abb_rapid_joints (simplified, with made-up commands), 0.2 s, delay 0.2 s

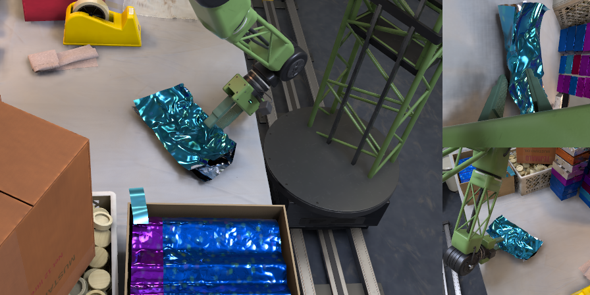R joints -2 90 137 5 -98 94, 640 -3 774, 79 -6 -61, 61 -4 79, 36. Torso joints 938. Base. Camera 1372 685 1821, -51 -44 -74, -75 65 13
MoveAbsJ [-1.6,89.8,136.5,4.8,-98.3,94.2], v10, fine, tool0;
g_MoveTo 36.1;
Set_torso [937.5];
Set_base [0.0,0.0,0.0];

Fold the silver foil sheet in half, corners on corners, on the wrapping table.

MoveAbsJ [-1.5,89.3,136.0,4.6,-97.4,94.1], v10, fine, tool0;
Set_base [0.1,0.0,0.0];
